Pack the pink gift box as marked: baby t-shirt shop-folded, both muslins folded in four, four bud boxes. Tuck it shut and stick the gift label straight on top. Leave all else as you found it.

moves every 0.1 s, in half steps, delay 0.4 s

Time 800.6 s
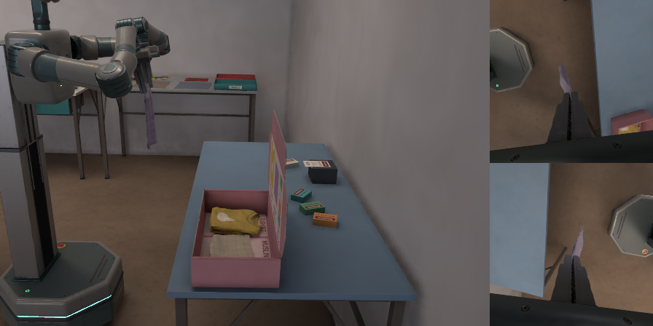C520 R399597710517597517401517500002e394569623 L400597739517597482598483500002e394557830

B519459499
B521455499
B524451498
B526447498
B527444498
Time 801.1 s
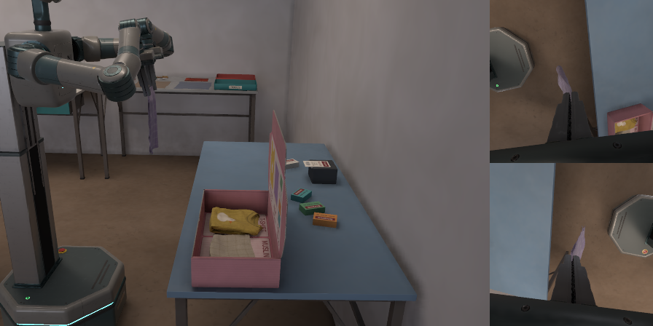C520 R407597695517597517401517500002e400569608 L407597724517597483598483500002e401557815

B528441498
B529438498
B530436498
B531434498
B532434498
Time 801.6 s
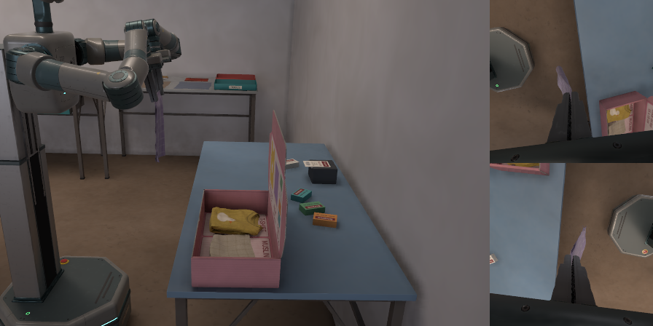C520 R420597667517597517401517501002e413569580 L420597696517597482598483499002e415557788

B532433498
B532433498
B531434498
B531435498
B530436497
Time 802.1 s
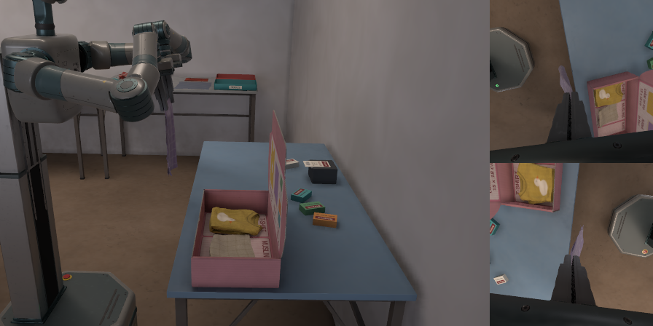C520 R436597631517597517401517502002e429569545 L437597660517597482598483498002e432557752

B529438498
B528442498
B527445498
B525448498
B523451499
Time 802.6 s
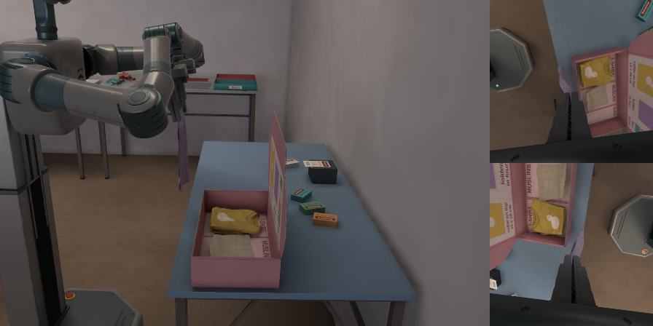C520 R452597595517597517401517502002e444569508 L453597624517597482598483498002e449557716

B521455499
B519460499
B516465499
B514471499
B512476499
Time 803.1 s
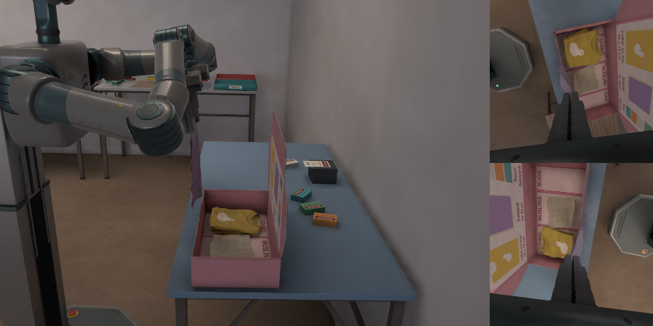C520 R466597564517597517401517503002e457569478 L467597593516597482598483497002e464557685

B509482499
B506487499
B503493500
hold
hold
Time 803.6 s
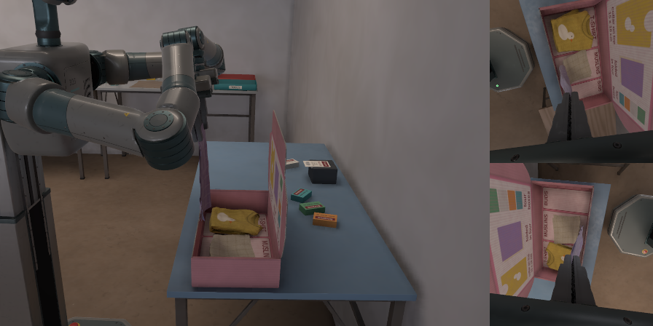C520 R474597545517597517402517504002e465569460 L475597574516597482598483496002e472557667

hold
hold
hold
hold
hold
